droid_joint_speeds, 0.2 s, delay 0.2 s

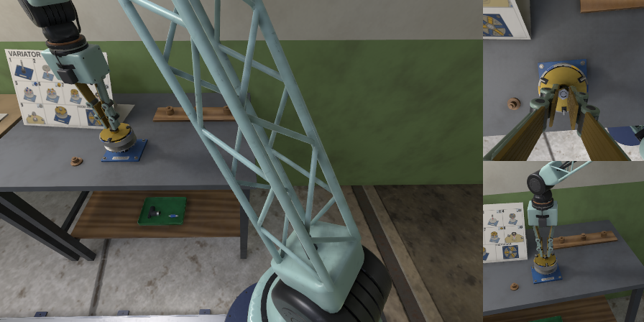R joints -12 33 94 0 53 -120, 806 171 142, 0 0 -100, -74 -67 0, 18. Torso joints 28. Base. Camera 44 163 607, 55 -40 -74, -59 -81 0

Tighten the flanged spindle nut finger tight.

[0.00, 0.00, 0.00, 0.00, 0.00, 1.52, 1.00, 0.000, 0.000, 0.000, 0.00]
